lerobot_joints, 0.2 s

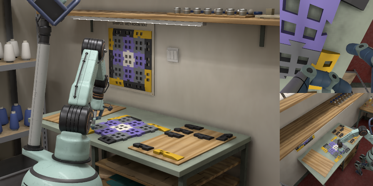R joints -38 31 94 3 52 -127, 356 344 51, -16 7 -98, -94 28 18, 65, tips 0 28 103, 41 23 147, -40 23 147. Torso joints 195. Base. Camera -1078 -1336 749, 71 66 -23, 68 -73 0
{"j1.pos": -38.1, "j2.pos": 30.5, "j3.pos": 94.2, "j4.pos": 3.1, "j5.pos": 51.9, "j6.pos": -127.4, "grip.pos": 46, "thumb_x.pos": 0.0, "thumb_y.pos": 28.5, "thumb_z.pos": 102.6, "index_x.pos": 40.6, "index_y.pos": 23.2, "index_z.pos": 146.8, "middle_x.pos": -40.4, "middle_y.pos": 23.2, "middle_z.pos": 147.0, "t1.pos": 194.7, "forward.pos": 0.0, "left.pos": 0.0, "turn_left.pos": 0.0}

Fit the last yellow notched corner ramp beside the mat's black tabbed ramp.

{"j1.pos": -34.5, "j2.pos": 24.7, "j3.pos": 102.0, "j4.pos": 3.7, "j5.pos": 47.8, "j6.pos": -117.1, "grip.pos": 46, "thumb_x.pos": 0.0, "thumb_y.pos": 28.4, "thumb_z.pos": 101.9, "index_x.pos": 40.7, "index_y.pos": 22.6, "index_z.pos": 146.5, "middle_x.pos": -39.8, "middle_y.pos": 23.0, "middle_z.pos": 147.0, "t1.pos": 194.7, "forward.pos": 0.0, "left.pos": 0.1, "turn_left.pos": 0.0}
